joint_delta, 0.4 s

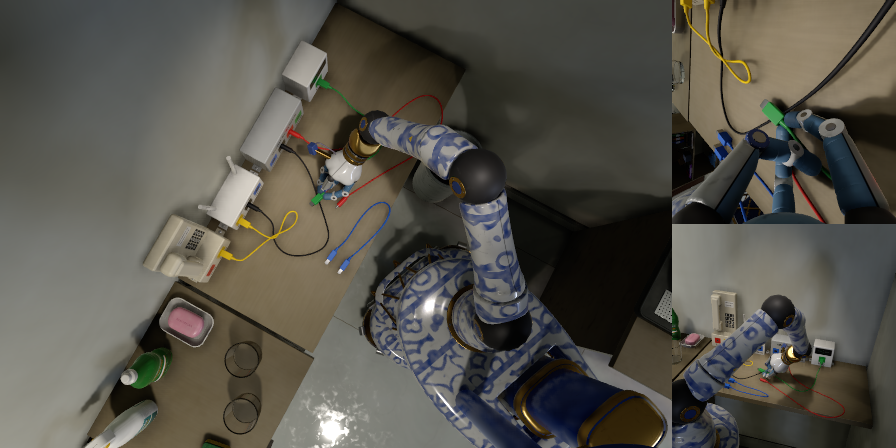R joints 23 49 19 97 -145 -51 -129, 533 88 17, -4 67 -75, 4 -74 -67, 16, tips 0 29 102, 9 4 145, -9 4 145. Torso joints 529. Base. Camera 332 203 1360, 9 -7 -99, -64 -77 -1

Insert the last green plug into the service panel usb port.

R500502500499500501500484t500500501i487495492m514495492 B500500500
